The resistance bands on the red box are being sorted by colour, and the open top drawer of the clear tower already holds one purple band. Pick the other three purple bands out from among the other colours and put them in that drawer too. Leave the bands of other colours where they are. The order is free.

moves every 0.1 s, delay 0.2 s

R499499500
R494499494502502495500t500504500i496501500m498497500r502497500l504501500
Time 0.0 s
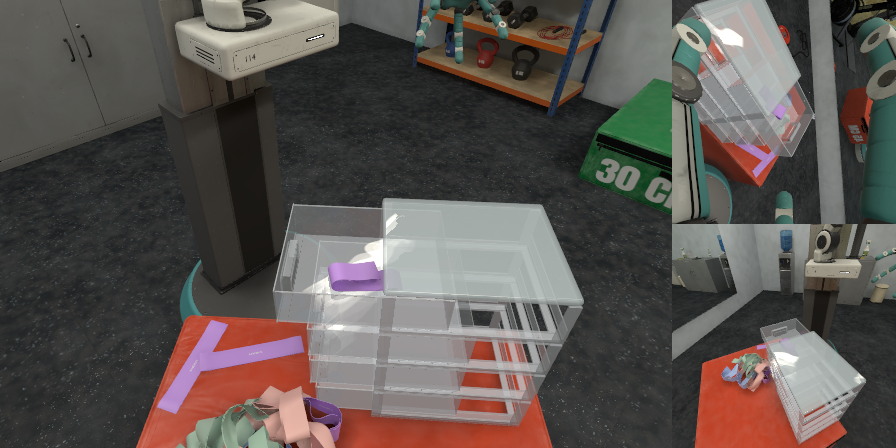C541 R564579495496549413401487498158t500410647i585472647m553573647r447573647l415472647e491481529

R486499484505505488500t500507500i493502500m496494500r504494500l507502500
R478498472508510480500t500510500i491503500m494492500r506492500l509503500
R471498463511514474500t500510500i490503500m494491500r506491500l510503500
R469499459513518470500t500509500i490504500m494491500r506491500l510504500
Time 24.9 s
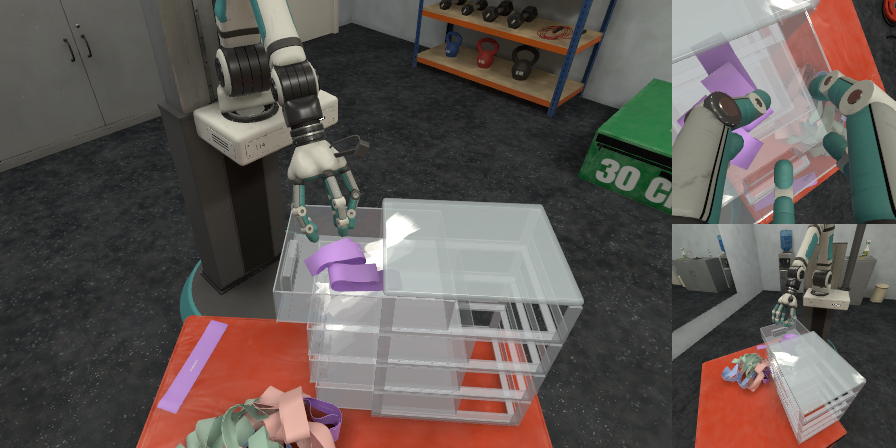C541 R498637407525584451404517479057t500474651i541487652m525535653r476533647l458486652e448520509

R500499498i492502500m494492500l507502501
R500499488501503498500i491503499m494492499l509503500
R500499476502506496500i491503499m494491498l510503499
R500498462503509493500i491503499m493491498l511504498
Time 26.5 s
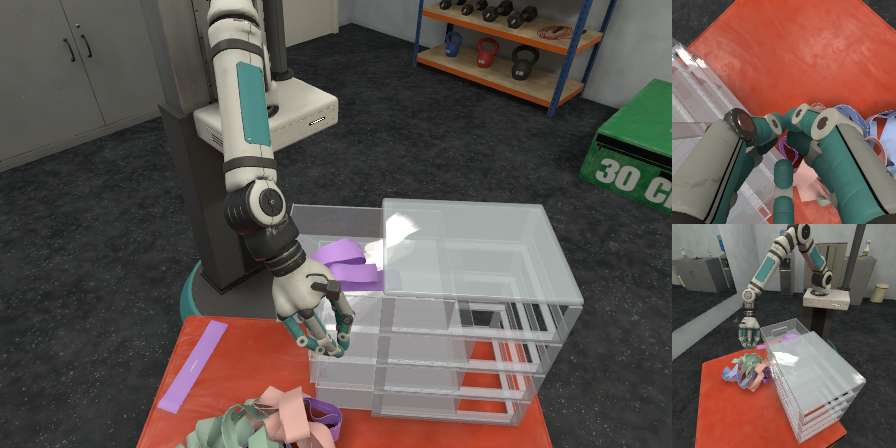C541 R500661355550581470417554509025t500490646i512496648m506509647r476533647l488496648e455547454

R497552504505489493500
R497552505504490492500
R499551506502491492500
R500548506501493493500
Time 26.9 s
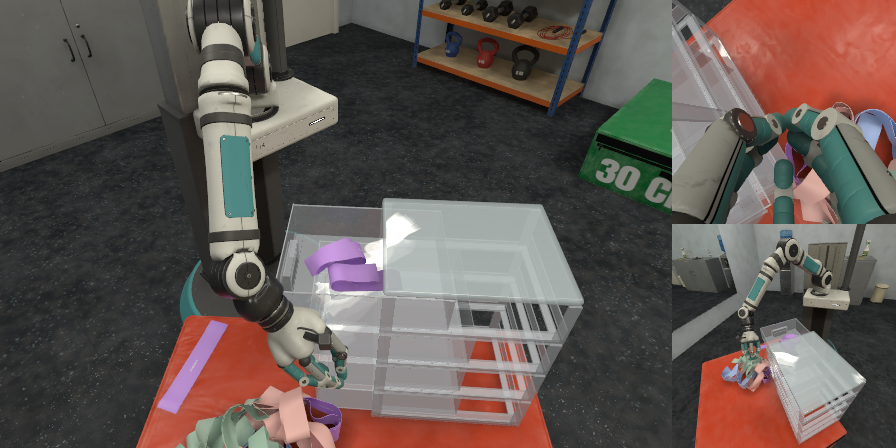C541 R500686357563576487423564500025t500490646i512496648m506509647r476533647l488496648e453565440

R502545505501495494500
R503541505501497495500
R503539506500498496500
R504536506
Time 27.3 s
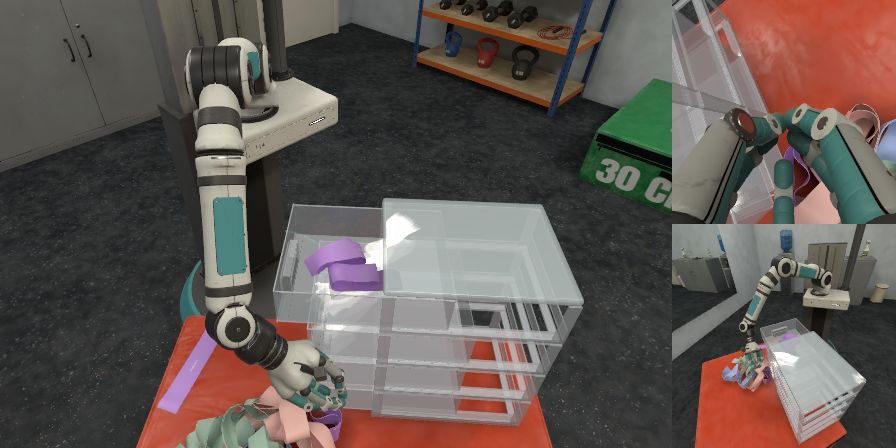C541 R501703359570571493428570496025t500490646i512496648m506509647r476533647l488496648e451583432

R505534506500501498500
R506532505
R506531505
R505527505500501500500
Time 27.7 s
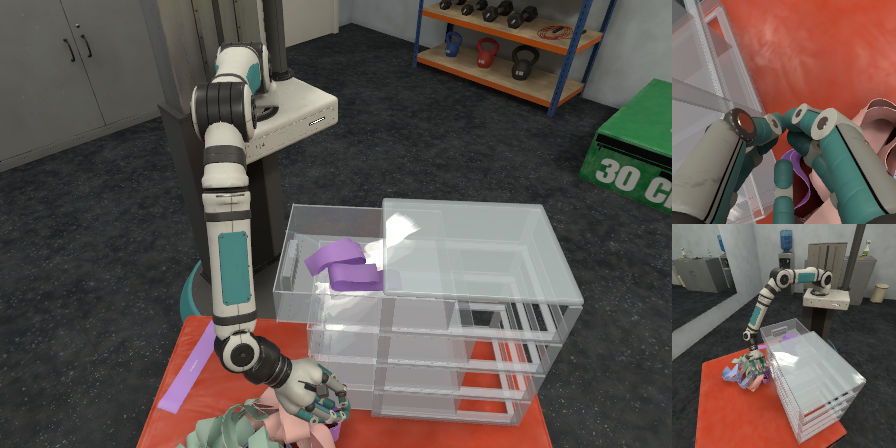C541 R503720361572569493431572496025t500490646i512496648m506509647r476533647l488496648e452596429

R504521504
R502511503
hold
hold
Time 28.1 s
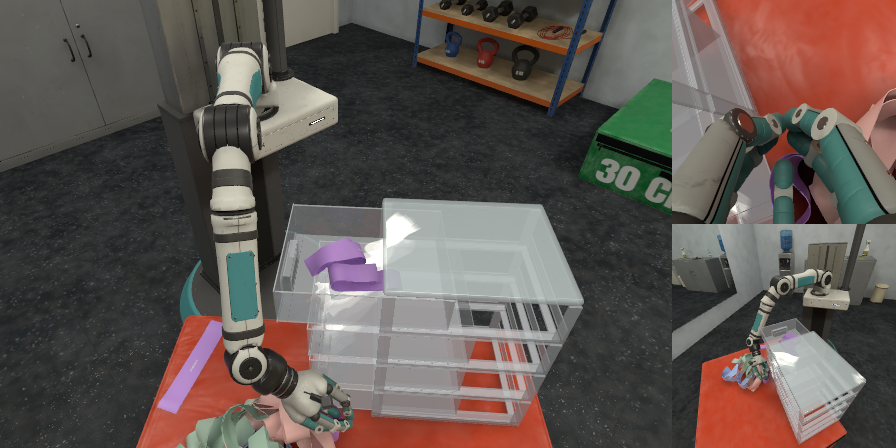C541 R504728362572569492431572497025t500490646i512496648m506509647r476533647l488496648e453604429

hold
hold
hold
R501498501
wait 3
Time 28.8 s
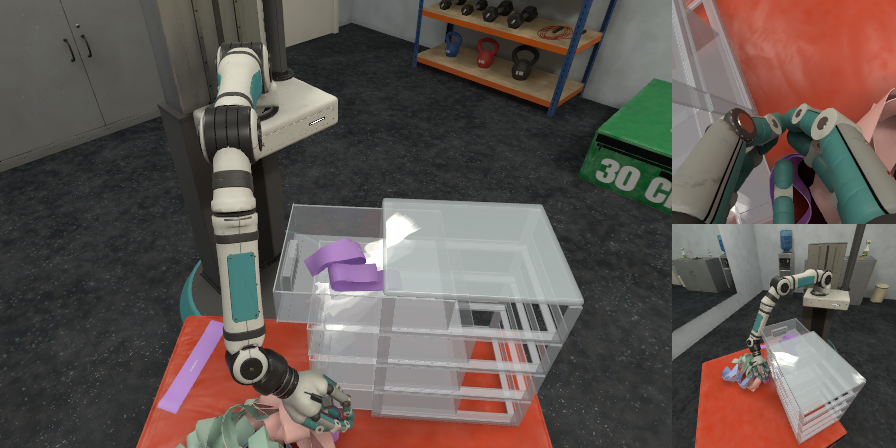C541 R505728362572569492431572497025t500490646i512496648m506509647r476533647l488496648e453603429

R499505500
R499512500499499501500
R499516500
R500516501499499500500
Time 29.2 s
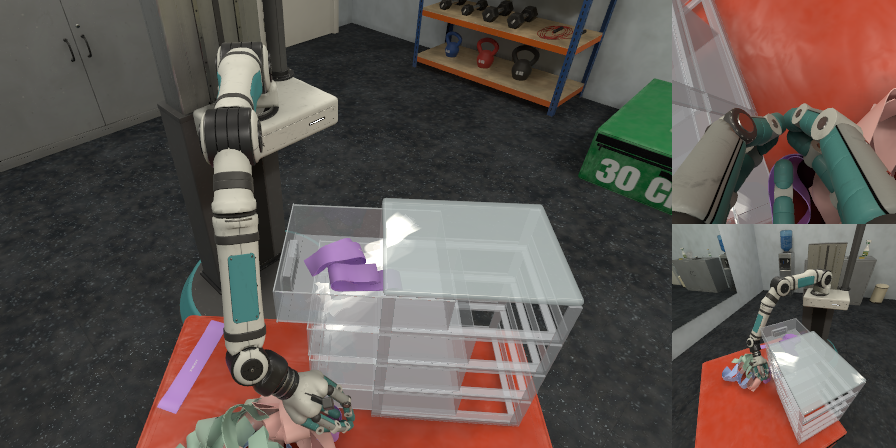C541 R504731362571570492430571496025t500490646i512496648m506509647r476533647l488496648e453606429

R499514501498499500500
R499512501498499501500r500501500
R499507500499499501500
hold
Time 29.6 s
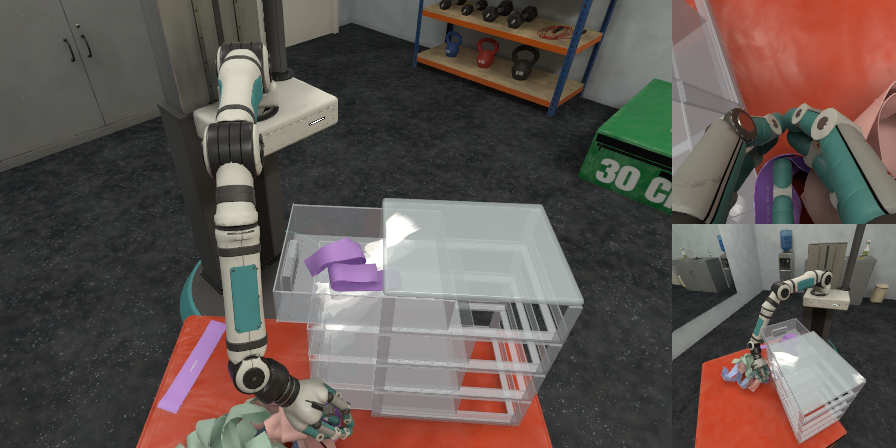C541 R504737362571570492430571493023t500490646i512496648m506509647r476530646l488496648e453612429

hold
hold
hold
R501501501i496501498r501502500l504501498
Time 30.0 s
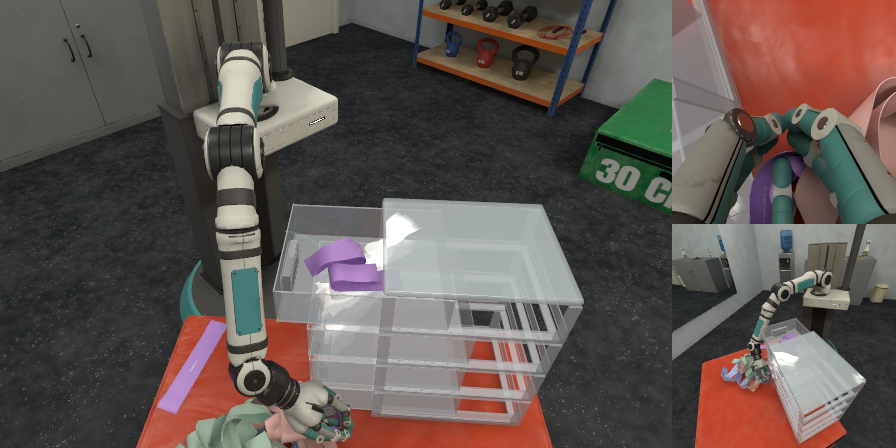C541 R504738362571570493430571493023t500490646i512496648m506509647r476530646l488496648e453613429

R502502501500499499500t500504500i492503500m498496500r503499501l508502500
R502503501i491503501m497494502r503498501l509502501
R502502500t500505500i490503500m496494502r503499501l510503500
R502502500500499499500t500507499i489503496m496492499r504498500l511503497
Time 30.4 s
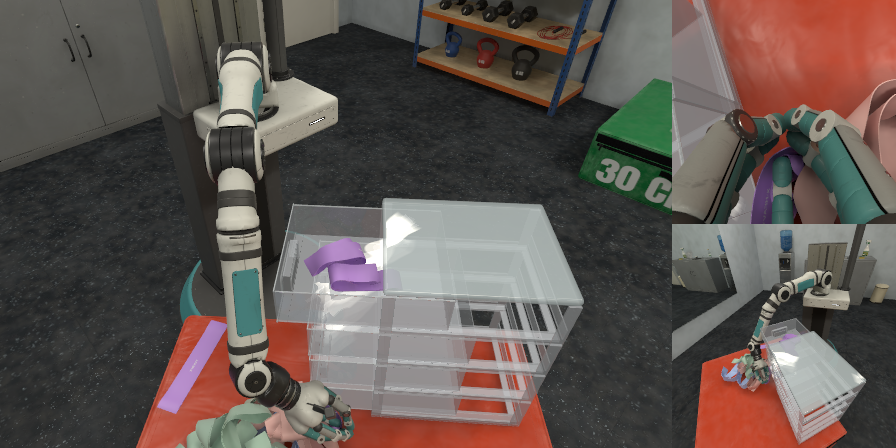C541 R505739362571570493430571493019t500491648i511497652m505508650r478527646l489498651e453614429

R502502501t500508499i489504495m496492497r504498500
R502502501499499499500t500508499r504498501l510501496
R502502500499499500500r503498501
R502502500500499500500r503497500
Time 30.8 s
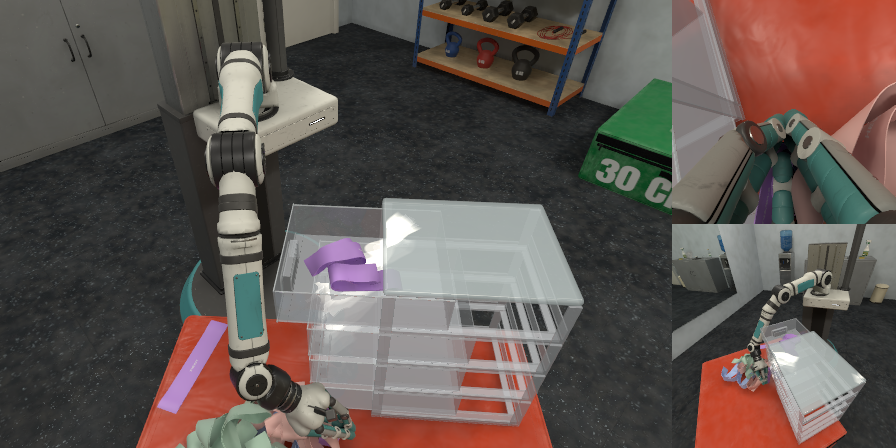C541 R506740362572569494431572492013t500494650i511498652m502507651r482524647l490500651e454617429

R502502501500499499500r504496499
R502502501r504495499
R501502500500499499500i492500497
R502501500m500495498r504496499l507499497
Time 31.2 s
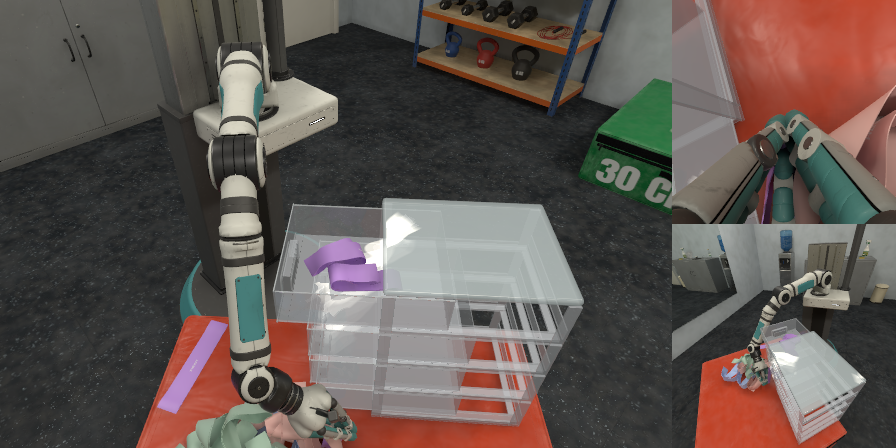C541 R507741362573569496431572491010t500494650i511499652m502507651r484521647l490500651e454619429

R502502501r504495499
R501502501499499500500
R501502500r504494499
R500501500500499499500r505494499
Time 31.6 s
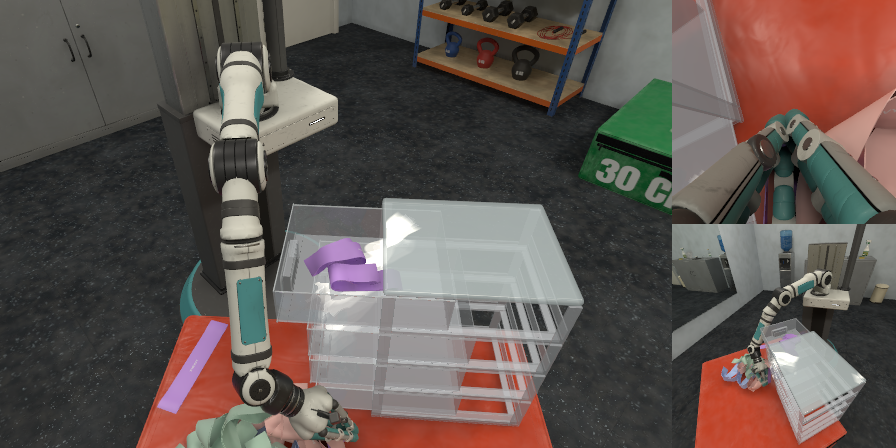C541 R507742362573569496431572490010t500494650i512498652m503508651r485520648l491500651e454621429

R500502501500499499500r505494499
R500502501500499499500r505493499
R500502501r505493498
R500500500500499499500r505492498
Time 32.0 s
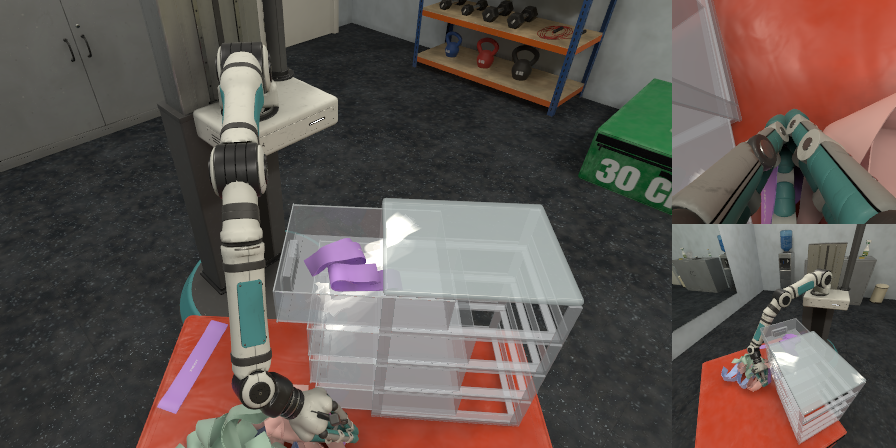C541 R507743362573568498432573489007t500495650i512498652m503508651r488517649l491501651e454623430

Rt500509495i486502494m496491495r505492495l512500495
Rt500518490i474506486m489480487r512484488l524504487
Rt500527483i461511474m481470476r518474478l537508475
R502495500500500498500t500533478i454513464m477464467r522468471l544510466
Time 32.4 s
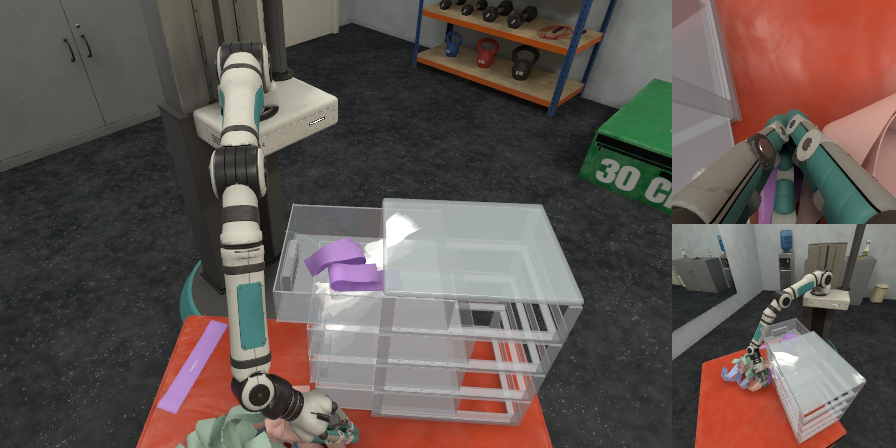C541 R507743362574567499433573489005t500495649i510499652m502507650r489516648l492501651e454624430

R505489499500500496500m477464466r522468471l543508466
R508482498500500494500i456511465l543508466
R509477498500500492500m477463466
R510474498499500491500
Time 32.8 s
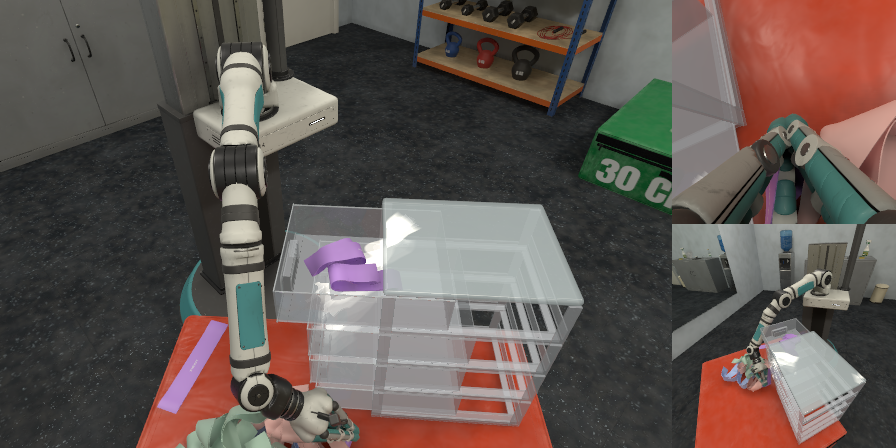C541 R509740362577564499437577489004t500497648i509501651m501508650r489517648l493502650e454623430

R511474498499500491500
R511475498500500491500
R508479499500500493500
R504488500499500496500
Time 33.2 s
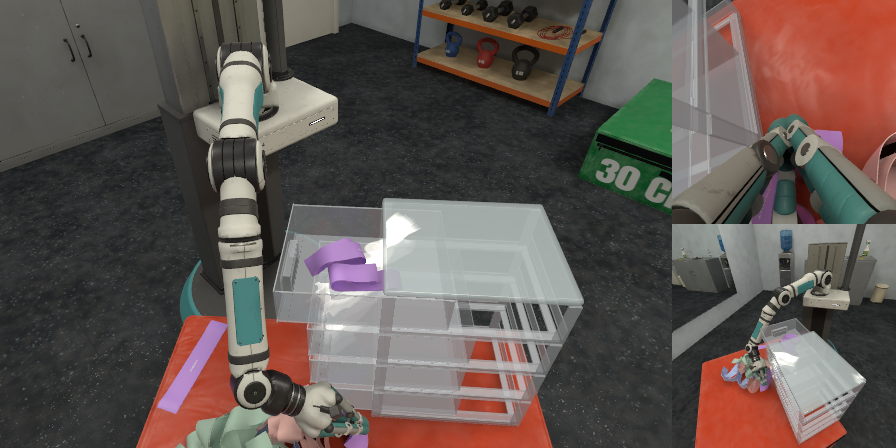C541 R514728360585552498448585489004t500497648i509501651m501508651r489517648l493502650e454619429

hold
hold
hold
hold
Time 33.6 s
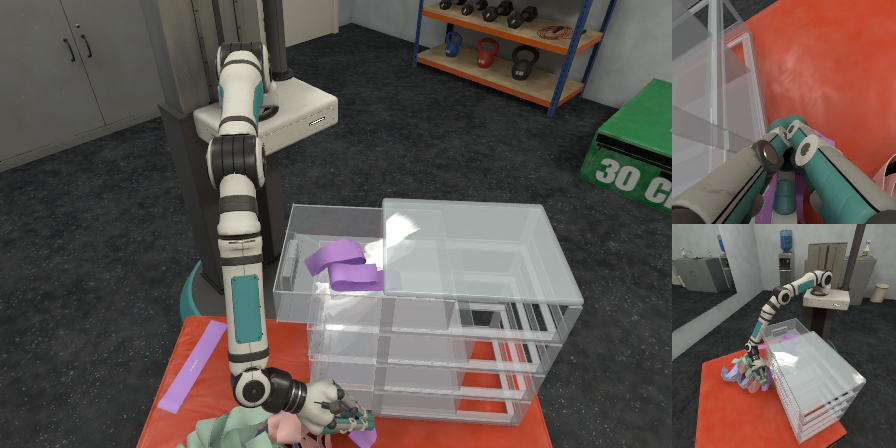C541 R515726360586550498450586488004t500497648i509501651m501508651r489517648l493502650e454618429

hold
hold
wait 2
R500487500501500500500
R500474498501499501500
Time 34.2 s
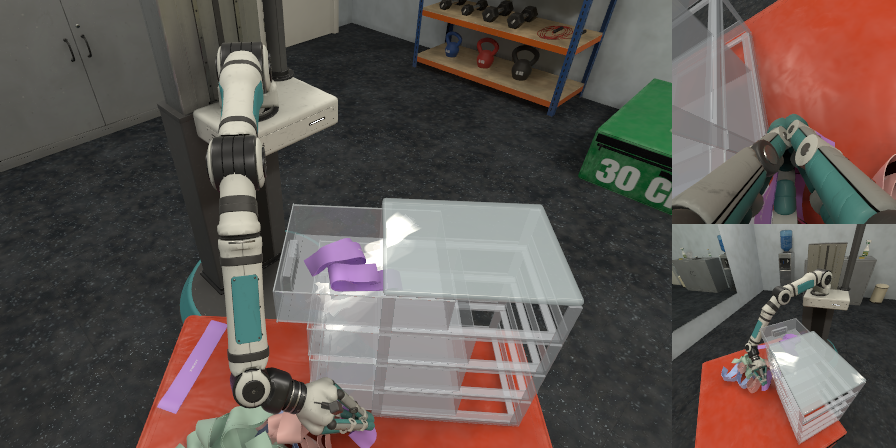C541 R515726360586550498450586488004t500497648i509501651m501508651r489517648l493502650e453618429

R500465497501499502500
R499463497501499502500
R495461496502499503500
R489462494504499505500
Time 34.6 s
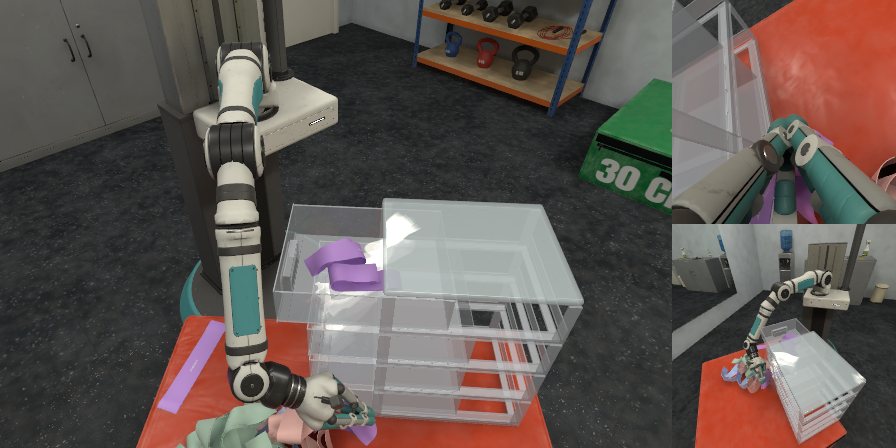C541 R515715359586552499448585489004t500497648i509501651m501508651r489517648l493502650e454606429

R478470492507499508500
R469478491509499511500
R465481492510500513500
R466477493509501514500
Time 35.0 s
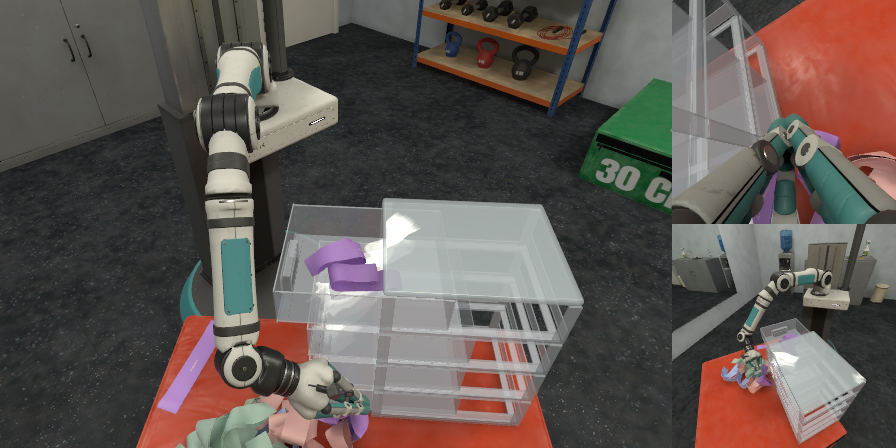C541 R508702356580560505441580495004t500498648i509501651m501508651r489517648l493502650e451596429

R473465497505503513500
R481452499500504511500
R489444503496505509500
R494444504494505507500
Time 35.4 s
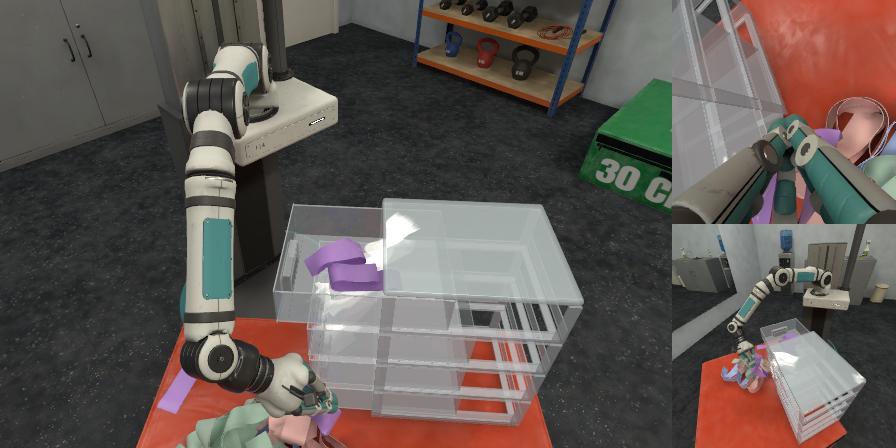C541 R494687353567574508426567504004t500498648i509501651m501508651r490517648l493502650e448582432

R498444505492504505500
R499444505490503504500
R500443505489504503500
R500443506489504503500
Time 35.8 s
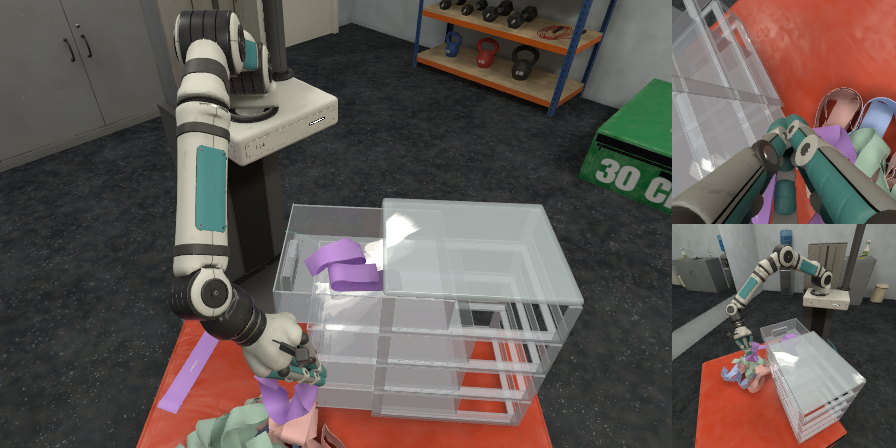C541 R492664354561579494421561502004t500498648i509501651m501508651r490517648l493502650e449559444

R500444506488504503500
R500445505487504503500
R501445506487504503500
R501444507487503503500
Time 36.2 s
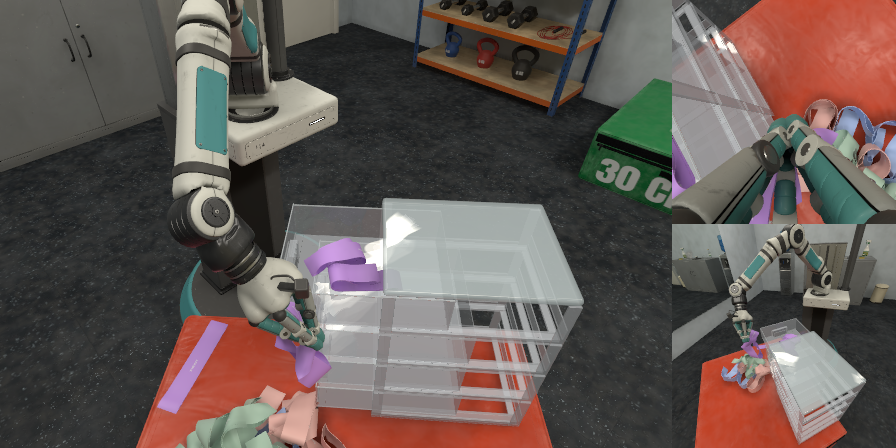C541 R492643356557579478419558497004t500498648i509501651m501508651r490517648l493502650e449541460

R500444509487503503500
R501446513487503504500
R503448520488503505500
R504452527489503506500
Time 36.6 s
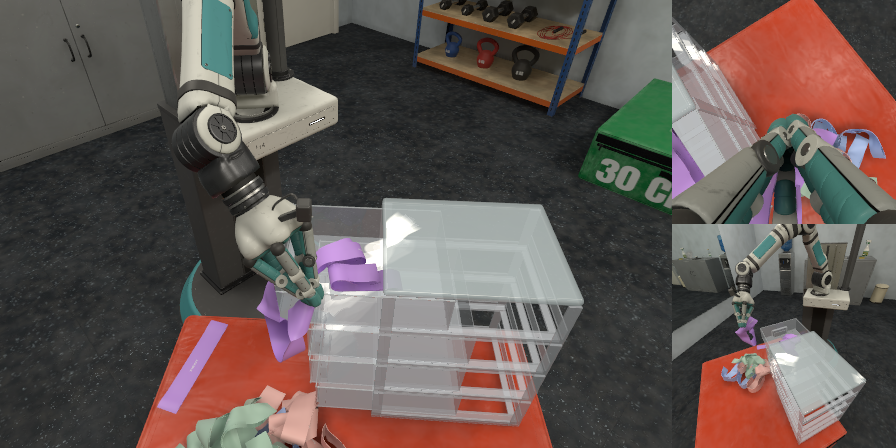C541 R492617359551575458415552489004t500498648i509501651m501508651r489517648l493502650e449529478

R506461536492502508500
R507471544495500509500
R508484550498499510500
R509495553500498511500
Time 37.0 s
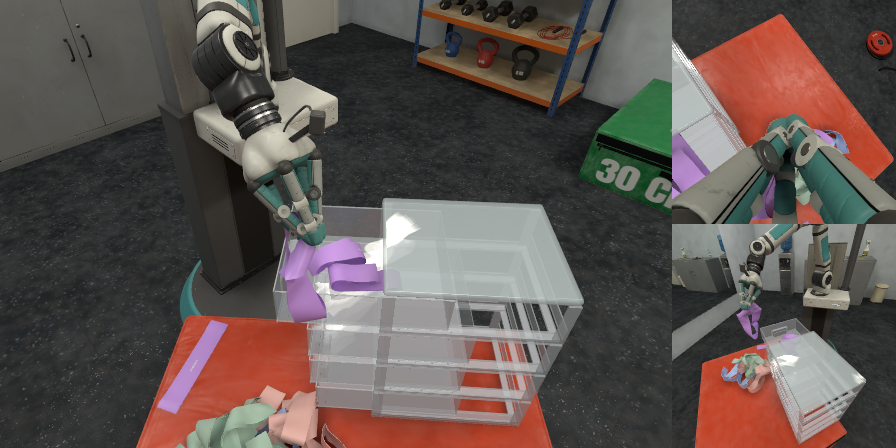C541 R494600373542574447410541485004t500498648i509501651m501508650r489517648l493502650e448521501

R510505553500497512500
R509512550501497511500
R507523542502497509500
R505533533502497508500
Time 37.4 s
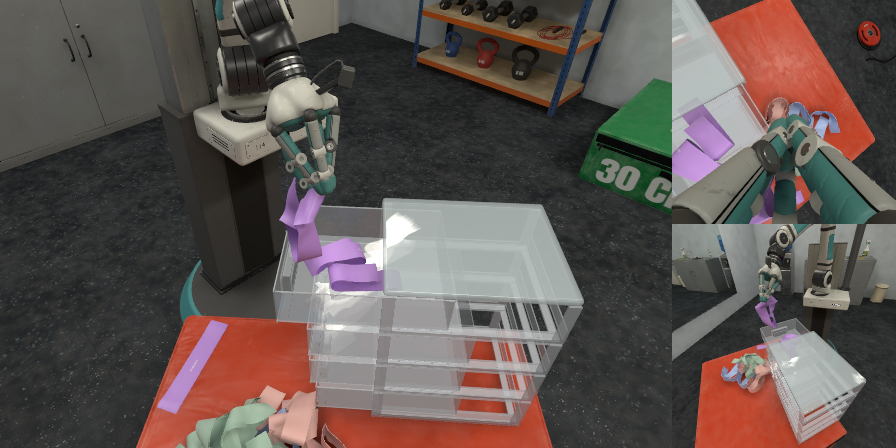C541 R498601396532579447405526482004t500498648i509501651m501508651r489517648l493502650e444520519

R503541520503497506500
R502544509504498504500
R500546503505499503500
R500545501505500502500
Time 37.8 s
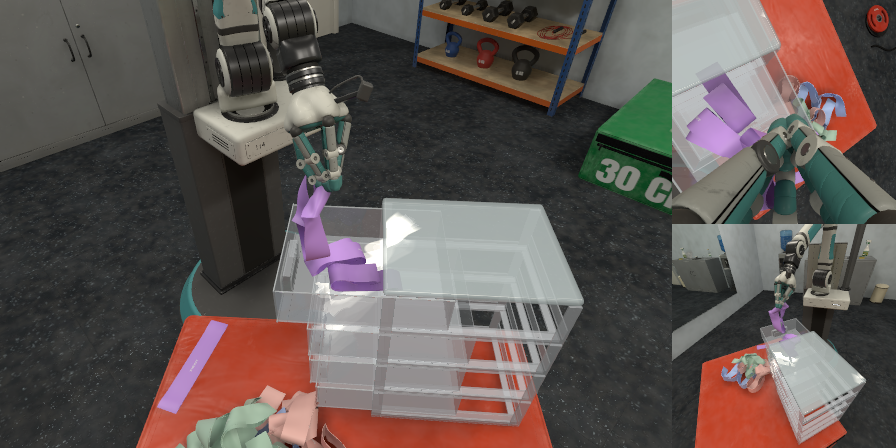C541 R499615405526583451404518479004t500498648i509501651m501508651r489517648l493502650e444520518

R499544500505500502500
R499543499504500502500
R499540499504500502500
R500536500504500502500
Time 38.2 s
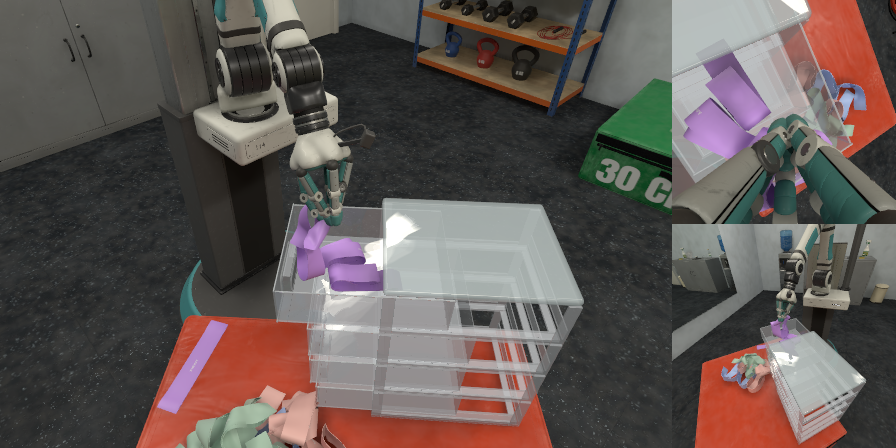C541 R499637406523587457403516480004t500498648i509501651m501508651r490517648l493503650e450521506

R499531500504500502500
R499528500503500502500
R499524500503500501500
R500520501502500501500
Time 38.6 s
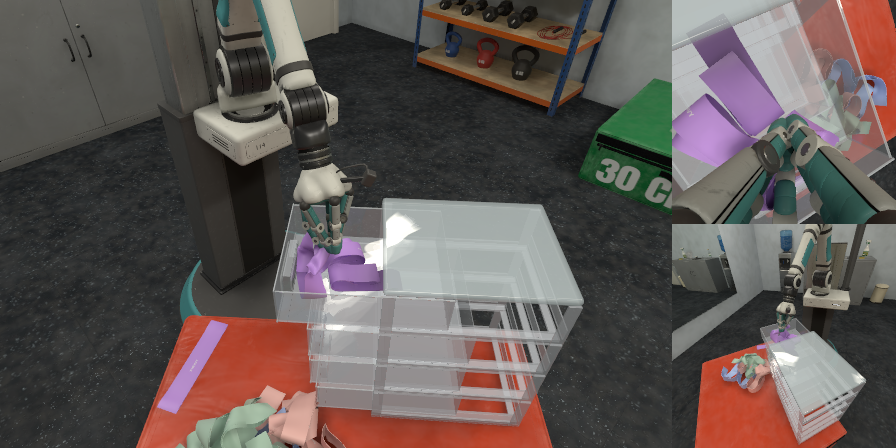C541 R499652406520590462403514481004t500498648i509501651m501508651r490517648l493503650e455523494

R499511501
hold
hold
hold
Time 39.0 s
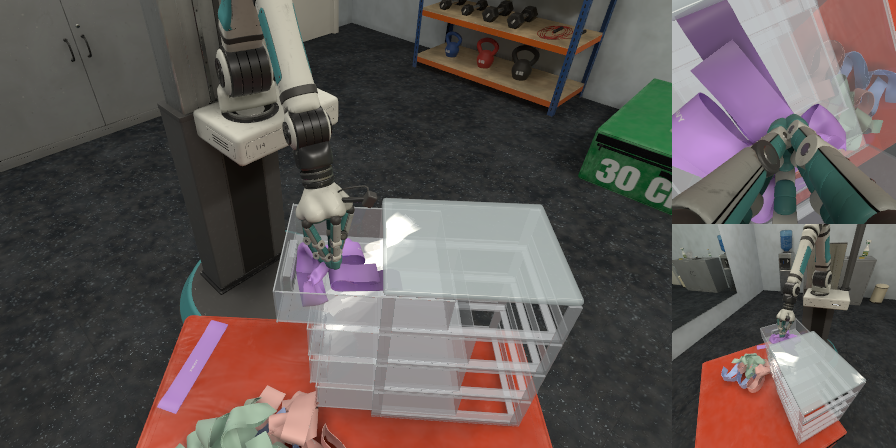C541 R499657406519591464403513481004t500498648i509501651m501508651r490517648l493503650e457525490

hold
R499500500
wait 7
Rt500525483i461509471m480467471r519471475l537507473
Rt500504495i485501489m496488490r505492491l514500490
Rt500479502i516491499m515515499r484520499l484491500
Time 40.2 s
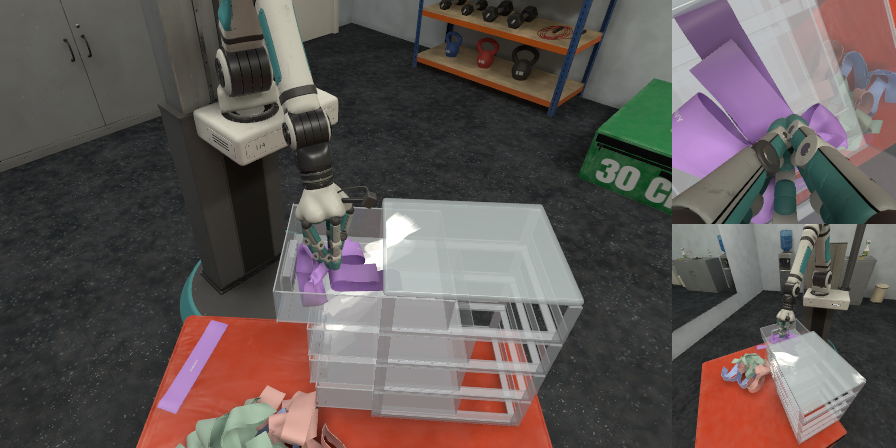C541 R499658406519591464403513481004t500497649i509501651m501508651r489517648l493503650e457525490

Rt500455501i547481498m534540498r476532499l454482498
Rt500446499i546483497m534541498r474535499l447479494
Rt500464498i536488497m522528498r484522499l459484496
Rt500480496i517494496m511515497r494508499l477491496
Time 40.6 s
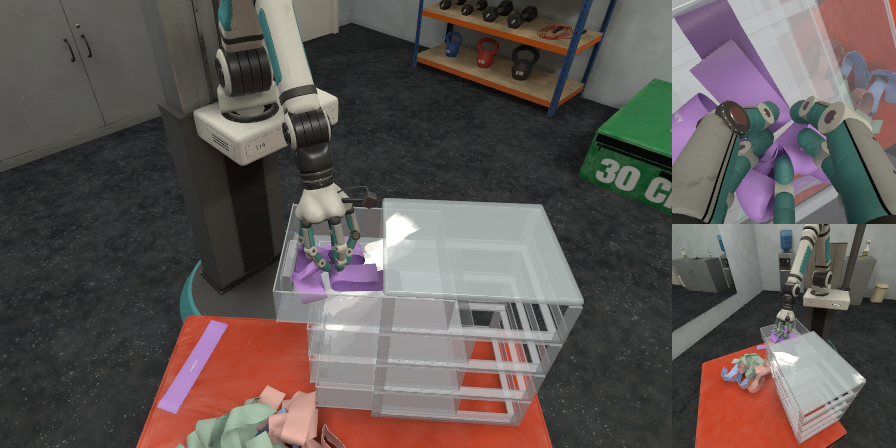C541 R499658406519591464403513481086t500451650i546485650m529540649r467546647l454486648e457525490

Ri507497498l489496498
R499495500m503504499l496499500
R498487500l501501501
R498479501
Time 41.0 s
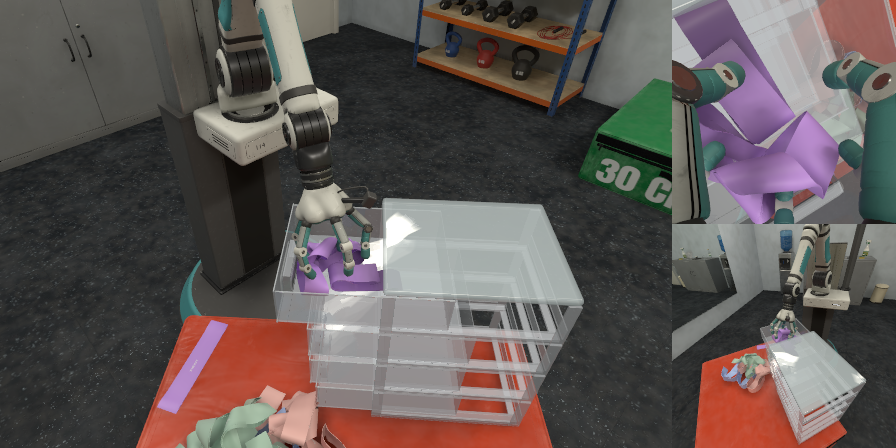C541 R499657406519591464403513481105t500440647i557482647m535549647r464550647l439480645e457525490

R499474502498500499500l503501501
R499470503496500498500
R497469504494500496500
R497471504492500496500
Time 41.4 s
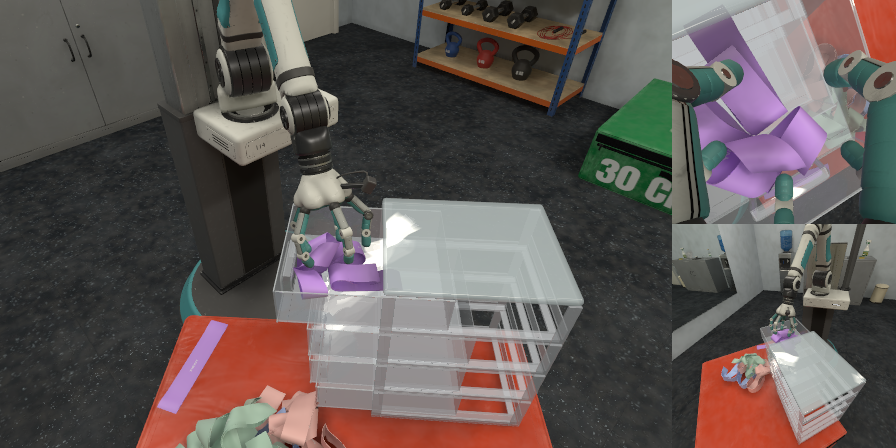C541 R499645406521589460403514481105t500439647i557481647m536549646r464549647l442481647e453522499

R497477504493500496500
R498484503495500497500
R498492501
R499498500499500500500
